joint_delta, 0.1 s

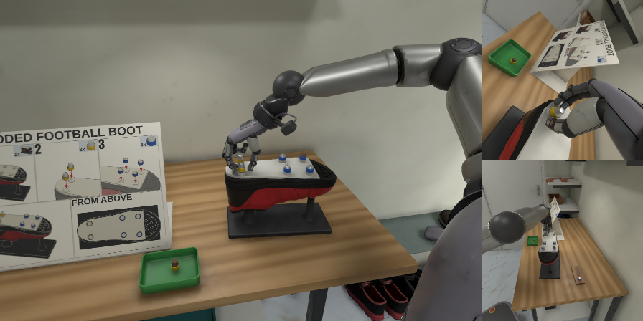R joints 136 47 46 104 -64 -41 2, 524 -108 185, -1 0 -100, 76 65 -1, 22, tips 13 22 104, 20 56 105, 5 57 105, -8 34 55. Torso joints 710. Base. Camera 101 304 510, 64 -61 -47, -70 -72 0

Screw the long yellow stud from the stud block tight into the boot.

R358515646371678351058500t500500500i500500500m500500500r500500500
